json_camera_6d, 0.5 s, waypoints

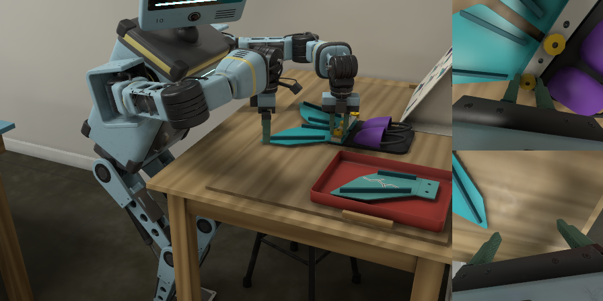R 114 -59 1426, 2 89 45, -4 45 -89, 110. L 356 -63 1573, 3 90 44, 99 4 -15, 29. Base. Camera 703, -3 -90 -44
{"right": {"position": [0.114, -0.059, 1.426], "rotation": [0.999, -0.003, -0.046, -0.040, 0.447, -0.894], "gripper": 0.110}, "left": {"position": [0.356, -0.063, 1.573], "rotation": [0.151, -0.436, 0.887, 0.988, 0.041, -0.148], "gripper": 0.029}, "base": [0.000, 0.000, 0.000]}

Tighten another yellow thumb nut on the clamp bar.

{"right": {"position": [0.114, -0.059, 1.426], "rotation": [0.999, -0.003, -0.046, -0.040, 0.447, -0.894], "gripper": 0.109}, "left": {"position": [0.356, -0.061, 1.575], "rotation": [0.960, -0.151, 0.237, 0.280, 0.416, -0.865], "gripper": 0.000}, "base": [0.000, 0.000, 0.000]}
